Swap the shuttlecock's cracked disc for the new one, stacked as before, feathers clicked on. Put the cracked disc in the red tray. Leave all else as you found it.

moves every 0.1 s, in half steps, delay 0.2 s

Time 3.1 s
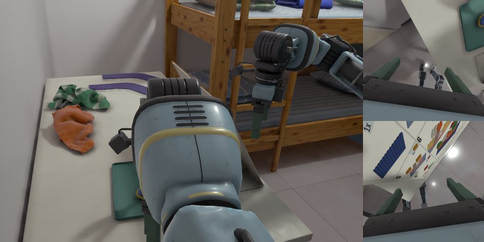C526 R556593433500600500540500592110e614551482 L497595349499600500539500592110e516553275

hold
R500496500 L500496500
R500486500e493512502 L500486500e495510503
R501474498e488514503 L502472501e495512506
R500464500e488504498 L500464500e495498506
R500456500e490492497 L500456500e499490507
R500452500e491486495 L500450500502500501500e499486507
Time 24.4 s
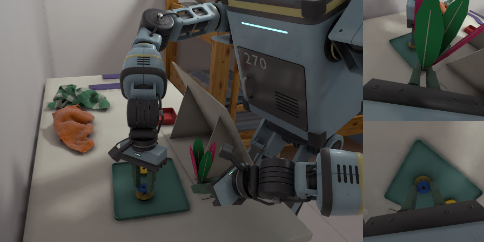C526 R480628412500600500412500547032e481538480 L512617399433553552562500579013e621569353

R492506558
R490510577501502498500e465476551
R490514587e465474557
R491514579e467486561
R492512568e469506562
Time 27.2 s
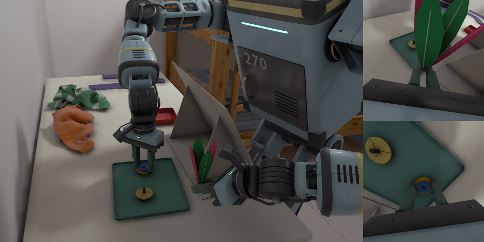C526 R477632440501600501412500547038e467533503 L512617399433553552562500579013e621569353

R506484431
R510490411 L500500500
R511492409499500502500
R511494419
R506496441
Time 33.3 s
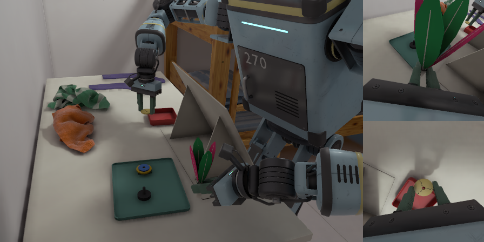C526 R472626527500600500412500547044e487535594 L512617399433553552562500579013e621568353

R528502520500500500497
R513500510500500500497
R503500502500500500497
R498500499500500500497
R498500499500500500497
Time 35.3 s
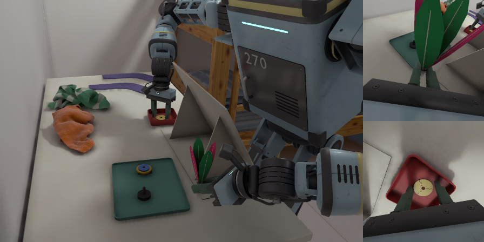C526 R484636533501600500412501547054e491538597 L512617399433553552562500579013e621569353

hold
R500498503
R502490501
R500476500
R498464499
R498464499
R495468496
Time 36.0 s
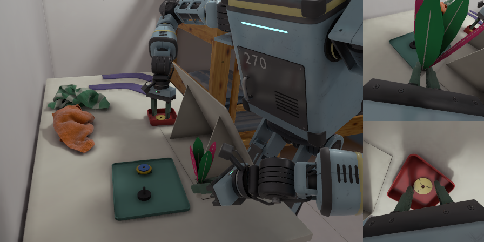C526 R484633534500600500412500547052e492538599 L512617399433553552562500579013e621569353

R482478488
R465488477
R445494464
R428496453
R425496443
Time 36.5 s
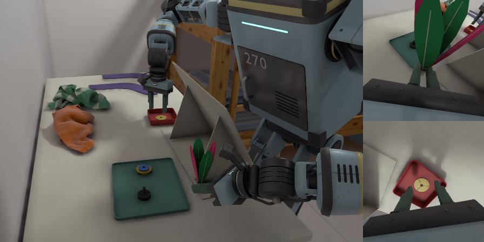C526 R480626531501600500412500547052e492537599 L512617399433553552562500579013e621568353

R431496435e441498436
R450498425e442500426
R475500416e447502425
R501504406e449504416
R516504400e454510410
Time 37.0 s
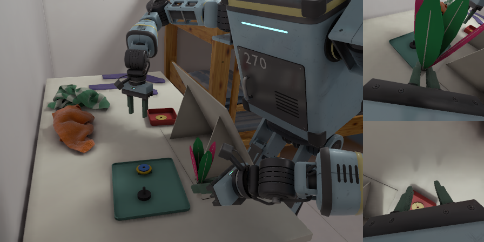C526 R462625515501600500412501547052e477537582 L512617399433553552562500579013e621568353

R522504398e461512408
R525504397
R525504397
R527504396
R525504395
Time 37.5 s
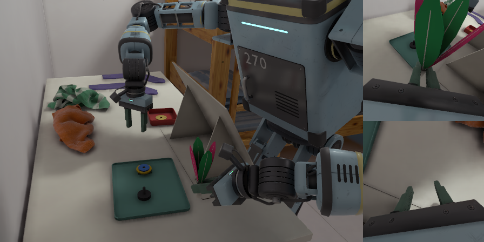C526 R465626487501600501412500547052e465540557 L512617399433553552562501579013e621568353

R524504396
R525504397
R524504399e507508398
R522504408
R520502424499500502500
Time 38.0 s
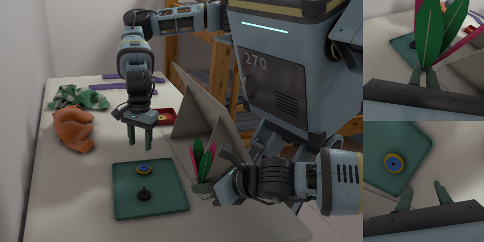C526 R472627459501600501412500547052e462544530 L512617399433553552562500579013e621568353

R513502449
R506500469
R504500485
hold
hold
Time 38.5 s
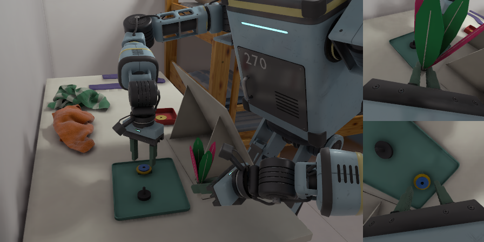C526 R476628441500600500412500547052e465546512 L512617399433553552562500579013e621569353

R499500502
hold
R497506500
R498512499
R500520500
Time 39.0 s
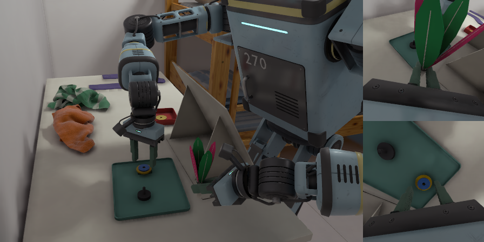C526 R477628440500600500412500547052e466546511 L512617399433553552562500579013e621569353

R500526500
R500522500
R500514500
R500506500
hold
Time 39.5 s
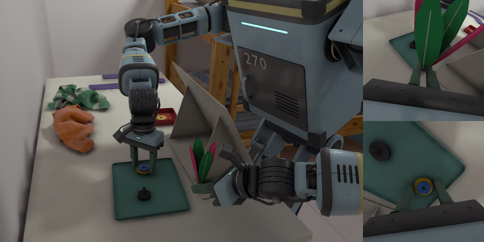C526 R476634440500600500412500547052e466549511 L512617399433553552562500579013e621569353

hold
R500500500500500500488
hold
hold
hold
hold
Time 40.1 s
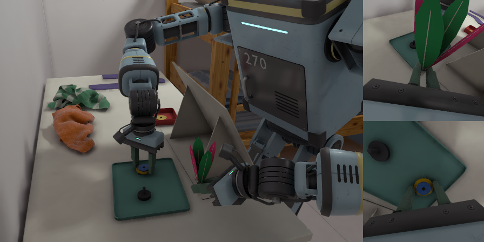C526 R476634440500600500412500547045e467550511 L512617399433553552562500579013e621569353

hold
R500496500
R500488500
R498476499
R501470496
R501470486
R503478474
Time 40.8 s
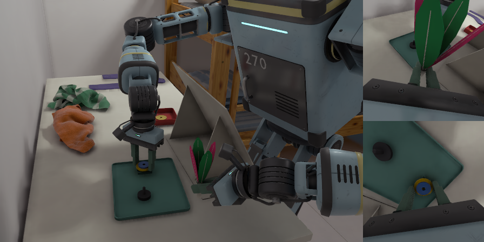C526 R476630440500600500412500547045e466548511 L512617399433553552562500579013e621569353

R505488455
R509494438
R510498426
R509500421
R509500428
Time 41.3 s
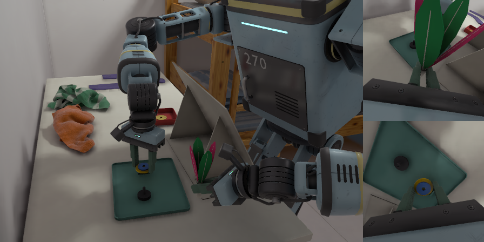C526 R478626428500600500412500547045e469547503 L512617399433553552562500579013e621569353

R507500439
R505500458
R503500477
R500500490
hold
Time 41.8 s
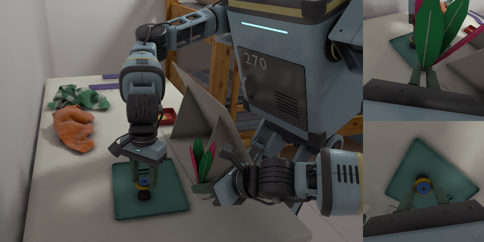C526 R480626412500600500412500547045e478549486 L512617399433553552562500579013e621569353

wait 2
R498502499
R498506499
R500510500
R500512500
R500514500
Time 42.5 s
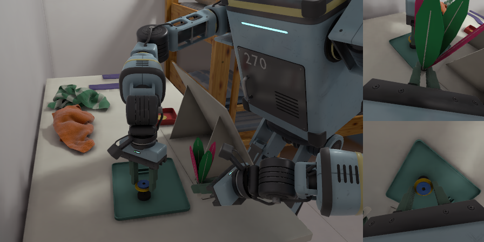C526 R480627411500600500412500547045e479550485 L512617399433553552562500579013e621569353

R500516500
R500516500
R500516500
R500516500
R500512500
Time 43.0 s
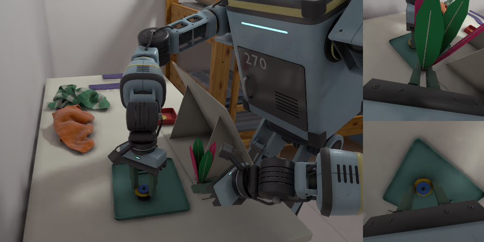C526 R480631411500600500412500547045e480552484 L512617399433553552562500579013e621569353

R500506500
R500502500
hold
hold
R500502500500500500515
hold
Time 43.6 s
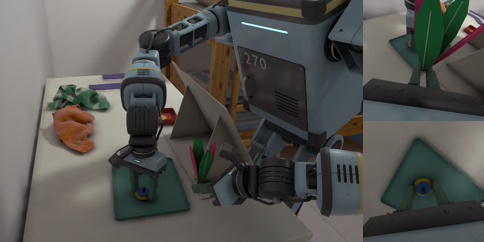C526 R480633411500600500412500547045e481553484 L512617399433553552562500579013e621569353

R500500500
hold
R500494500
R500488500
R500478503
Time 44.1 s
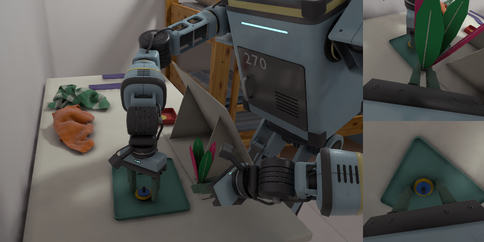C526 R480634411500600500412500547060e481553484 L512617399433553552562500579013e621569353

R503468510
R503466525496496502500
R504474547486488504500
R508484567479484507500 L491500505
R509488581477480507500 L477502510
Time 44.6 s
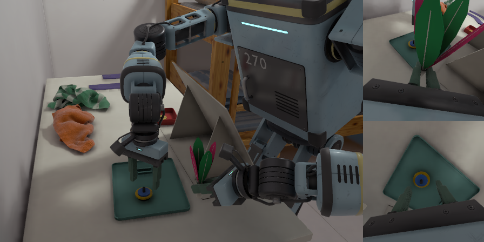C526 R480626415499600497410500545060e477549488 L512617399433553552562500579013e621569353

R512492578477478507500 L460504514
R511494567475476509500 L439506523e437520509
R510494549474476507500 L419506528
R506498528475478506500 L407506533
R504500511479482507500 L409508535498500499500
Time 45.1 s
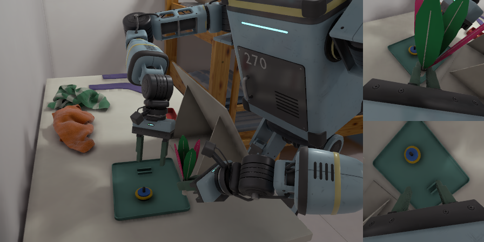C526 R483623435494596473403501525060e464545516 L501618403433553553562500579013e613572354

R502500501488488506500 L417506531
R500500500494494501500 L433506523
L455504515
R502500501500500500500 L475502509
L490502503
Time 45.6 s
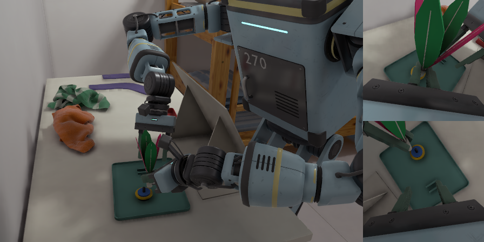C526 R483623437494591460401500514060e463546528 L479619411433553552562500578013e590579361

R501500498 L497500500
hold
hold
L500502500
L500504500
L498506499
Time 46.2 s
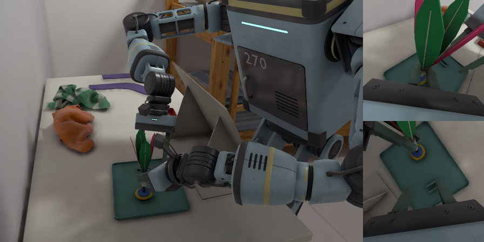C526 R483623437494591460401500514060e463547528 L477620412433553552562500579013e587579363

L498510499
L497514500
L499516502
L500518500
L501520498
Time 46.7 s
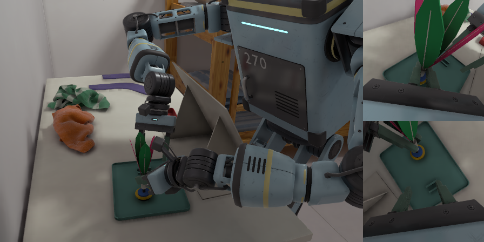C526 R483623437494591460401500514060e463546528 L476622412433553552562500579013e587580364

L500520500e499504504
L500524500e499504504
L501532498e499510507
L503540500e500514510
L503542500e498512509
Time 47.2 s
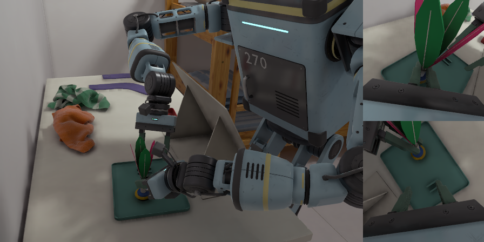C526 R484623437494591460401500514060e463546528 L476625412433552552562501579013e586581365

L503544500
hold
L503544500497500495500
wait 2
L503540500
L503532500
